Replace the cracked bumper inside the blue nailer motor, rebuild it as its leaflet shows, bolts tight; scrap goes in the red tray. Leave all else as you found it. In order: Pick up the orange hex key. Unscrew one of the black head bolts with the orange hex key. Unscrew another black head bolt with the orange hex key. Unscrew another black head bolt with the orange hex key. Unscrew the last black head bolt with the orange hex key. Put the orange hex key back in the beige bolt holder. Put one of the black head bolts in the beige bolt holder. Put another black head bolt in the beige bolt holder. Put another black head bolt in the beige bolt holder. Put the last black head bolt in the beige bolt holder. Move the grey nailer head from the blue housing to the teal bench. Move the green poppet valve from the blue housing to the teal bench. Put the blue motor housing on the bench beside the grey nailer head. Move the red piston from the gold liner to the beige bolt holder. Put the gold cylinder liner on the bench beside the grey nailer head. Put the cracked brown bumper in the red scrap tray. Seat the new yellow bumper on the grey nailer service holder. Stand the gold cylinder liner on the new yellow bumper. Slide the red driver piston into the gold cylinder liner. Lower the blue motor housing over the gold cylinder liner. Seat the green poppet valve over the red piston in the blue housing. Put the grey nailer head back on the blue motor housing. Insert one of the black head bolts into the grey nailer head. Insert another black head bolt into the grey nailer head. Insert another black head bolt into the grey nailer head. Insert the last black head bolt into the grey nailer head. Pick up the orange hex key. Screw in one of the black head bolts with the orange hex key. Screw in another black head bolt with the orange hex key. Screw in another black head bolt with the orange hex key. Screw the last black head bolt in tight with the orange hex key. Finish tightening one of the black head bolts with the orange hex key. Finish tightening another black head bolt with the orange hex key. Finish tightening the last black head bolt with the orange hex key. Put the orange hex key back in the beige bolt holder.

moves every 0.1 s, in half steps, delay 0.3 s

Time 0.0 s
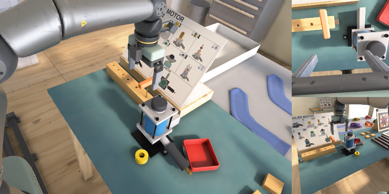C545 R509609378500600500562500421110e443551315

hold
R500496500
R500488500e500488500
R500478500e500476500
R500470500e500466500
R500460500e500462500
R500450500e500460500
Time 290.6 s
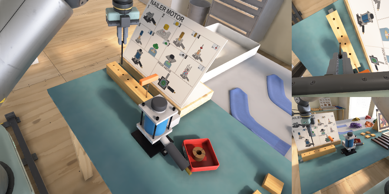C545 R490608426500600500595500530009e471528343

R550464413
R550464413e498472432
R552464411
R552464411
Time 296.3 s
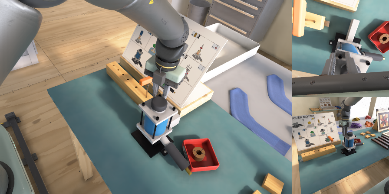C545 R524621369499600500585501447022e474515310

R500438506500502500500
R494442518500508500522
R487468544500516500500
R480500571498522500500
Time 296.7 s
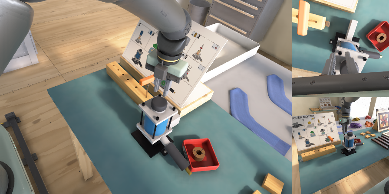C545 R524614369499600500585501447022e472513309

R476520589498528500500
R474528593500530500500
R476536585500528500500
R482540566500522498500
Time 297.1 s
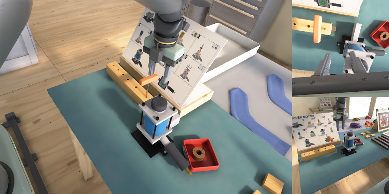C545 R521609381500600500577500436044e470512314

R489536536500512498500
R496526512
R500514500502502500500
R500504500
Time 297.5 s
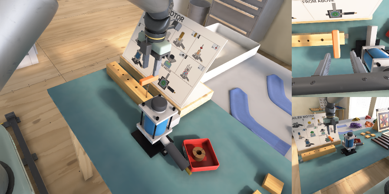C545 R516617397500600499563499423044e472519327

hold
hold
R502512504496500502500
R504528508492500502500
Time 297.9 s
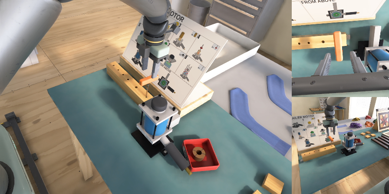C545 R516619398500600500562500422044e472521329

R504554510490502502500
R502572508492502502500e527544527
R500578502
R500572496
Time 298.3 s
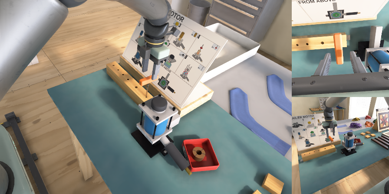C545 R516624399499600496562498422044e474523332

R498552498
R500532498
R500514498
hold
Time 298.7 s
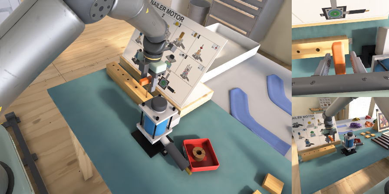C545 R516640399498600494561496421044e479532337

hold
R500500500500500500460
R500498500500500500460
R500500500500500500461
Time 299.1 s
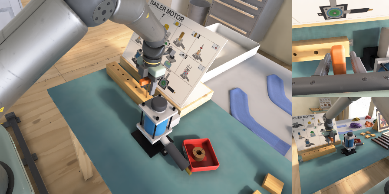C545 R516643399498600494561496421044e480533338

hold
R500500500
hold
hold
R500486500
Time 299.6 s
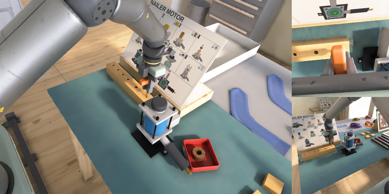C545 R516642399498600494561496421019e480533338

R500470502
R500450504
R502434504500498500500
R504428496500488502500
R506432486500474502500
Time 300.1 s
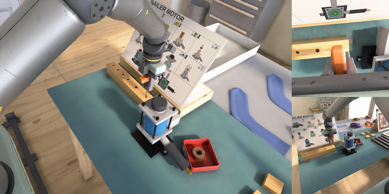C545 R516638399498600494561496421019e479532337

R507436468502444504500
R511436450504414504500
R514434440506400504500e504466424
R514434440504394504500e504472422
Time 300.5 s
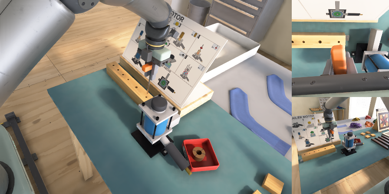C545 R517623397498600494573497432019e476526333

R516434438504392504500
R516434438504392504500
R514434440504392502500
R513440444504398500500
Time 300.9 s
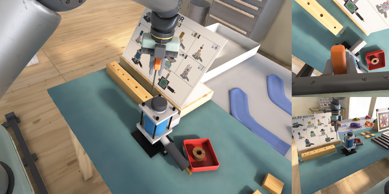C545 R520609385499600497600501501019e476518317

R509458456502416500500
R507480472502434500500
R506504486500450500500
R502518494500464500500e518512486
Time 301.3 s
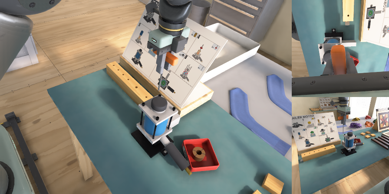C545 R523595372500600499570500571019e474513302

R500516502500480500500
hold
hold
hold
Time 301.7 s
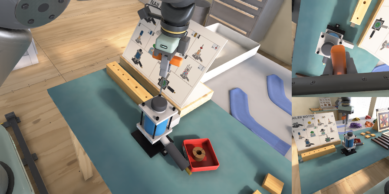C545 R524596369500600500542500591019e475514296

R500506500
R500512502
R500514502
R502512500
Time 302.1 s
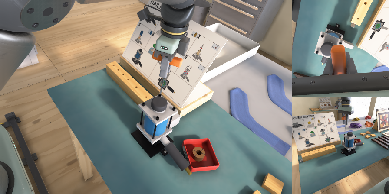C545 R524596369500600500541500591019e476514296

hold
hold
R500508500500548500500
R500508498500594500500
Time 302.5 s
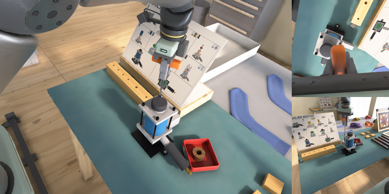C545 R524598369500600500541500591019e477515297

R500508500500610500500
R500508500500612500500
R500508500500614500500
R500508500500614500500e483492520
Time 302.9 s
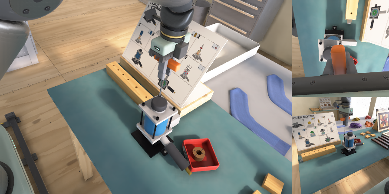C545 R524598369500600500577500564019e474513299

R500508500500614500500e484494518
R500508500500614500500e483492520
R500508500500614500500
R500508500500614500500
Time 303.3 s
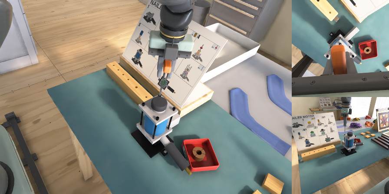C545 R524598369500600500599500485019e469510304

R500508500500614500500
R500508500500612500500
R500508502500612500500
R500508502498614500500
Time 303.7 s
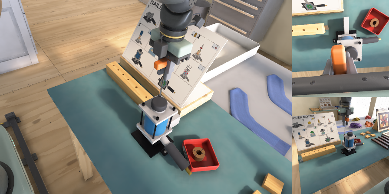C545 R524598369500600500554500416019e465508308

R500508502500614500500e492498516
R500508500500614500500
R500508500500614500500
R500508502500612500500
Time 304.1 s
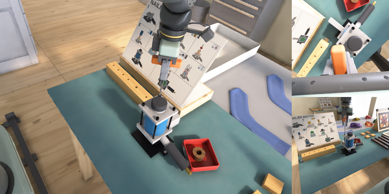C545 R524598369500600500473500404019e461507313

R500508500500612500500
R502508500500614500500
R502508500500614500500
R502508500500614500500
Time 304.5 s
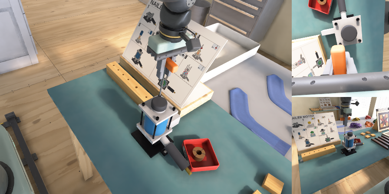C545 R524598369500600500410500457019e459506316

R502508500500614500500e494504514
R502506502498606500500
R502500500500566500500
R500494500500516500500
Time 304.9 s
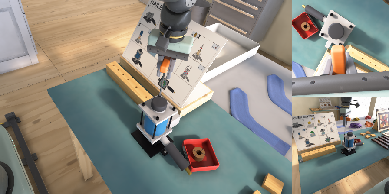C545 R524599369500600501408500539019e456506320

R500492500500456500500
R500496500500408500500
R500500500500388500500
R498500500500384500500
